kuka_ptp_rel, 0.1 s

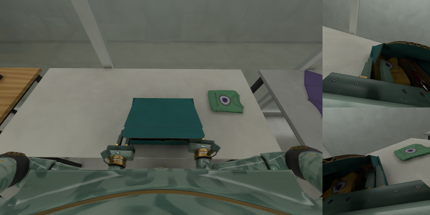R joints 31 38 -108 105 -21 -116 163, 343 -179 129, 99 -5 -14, -7 -99 -11, 3. L joints 28 41 -109 109 -30 -110 156, 315 168 129, 99 -6 -15, -5 -100 7, 23. Torso joints 467. Base. Head 0 57. Camera 99 0 691, 54 0 -84, 0 -100 0

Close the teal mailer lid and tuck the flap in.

R: GRIP(5.1)
L: PTP_REL {A1 1.27, A2 1.11, A3 -2.17, A4 0.40, A5 -1.52, A6 0.76, A7 -0.82}
